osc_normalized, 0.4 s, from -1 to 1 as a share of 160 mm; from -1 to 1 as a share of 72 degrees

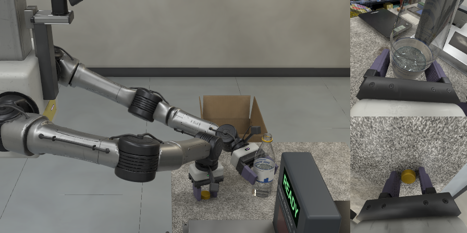R 581 -123 14, 0 0 -100, -94 -34 0, 44. L 759 -103 76, 57 -78 -26, -81 -59 0, 79. Camera 473 -1370 954, 1 88 -47, 100 -1 1

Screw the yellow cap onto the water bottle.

[0.000, 0.000, 0.000, 0.000, 0.000, 0.000, 1.00, 0.000, 0.000, 0.000, 0.000, 0.000, 0.000, -0.62]
